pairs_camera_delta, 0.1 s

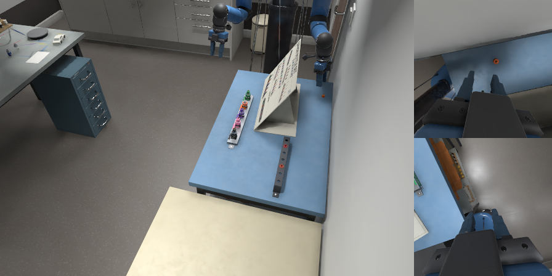R 52 -458 1694, -8 84 54, -87 -32 37, 40. L 592 -290 1603, 16 76 63, -63 57 -53, 40. Base. Camera 1067, -4 -70 -71

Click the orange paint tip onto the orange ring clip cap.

R: position x=+0 y=+0 z=+0 | L: position x=+7 y=+31 z=-20 rotation rx=-0.8 ry=-3.0 rz=-3.7 | base forward=+0 left=+0 turn_left=+0.0
